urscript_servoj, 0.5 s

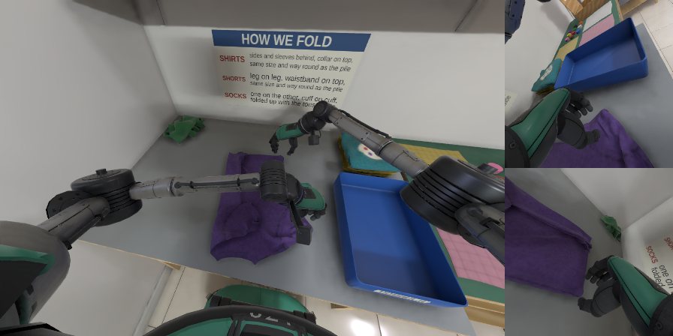R joints 74 15 -72 47 98 -58 -63, 630 -25 60, 9 1 -100, 16 99 3, 38, tips 15 20 124, 21 74 125, 4 73 125, -13 74 122, -28 76 109. L joints 59 27 -79 117 45 -64 21, 350 -93 74, 0 1 -100, -42 91 1, 38, tips 15 -20 124, 21 -73 125, 4 -73 125, -12 -74 122, -27 -76 109. Torso joints 258. Base. Head 9 43. Camera 129 13 528, 64 11 -76, 15 -99 -2
servoj([1.2997, 0.2648, -1.2565, 0.8195, 1.7042, -1.0170, -1.1031]) # right
rq_move(154) # right
set_thumb([0.015, 0.020, 0.124]) # right
set_index([0.021, 0.074, 0.125]) # right
set_middle([0.004, 0.073, 0.125]) # right
set_ring([-0.013, 0.074, 0.122]) # right
set_little([-0.028, 0.076, 0.109]) # right
servoj([1.0350, 0.4759, -1.3717, 2.0503, 0.7893, -1.1178, 0.3714]) # left
rq_move(154) # left
set_thumb([0.015, -0.020, 0.124]) # left
set_index([0.021, -0.073, 0.125]) # left
set_middle([0.004, -0.073, 0.125]) # left
set_ring([-0.012, -0.074, 0.122]) # left
set_little([-0.027, -0.076, 0.109]) # left
set_torso([0.258])
set_base([0.000, 0.000, 0.0000])
set_head([0.1514, 0.7511])

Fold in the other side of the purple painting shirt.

servoj([1.2356, 0.1803, -1.2230, 0.6500, 1.7164, -0.9688, -1.2494]) # right
rq_move(153) # right
servoj([0.9606, 0.3773, -1.4596, 1.8889, 0.6557, -1.0157, 0.3949]) # left
rq_move(153) # left
set_middle([0.004, -0.074, 0.125]) # left
set_torso([0.259])
set_head([0.1490, 0.7503])
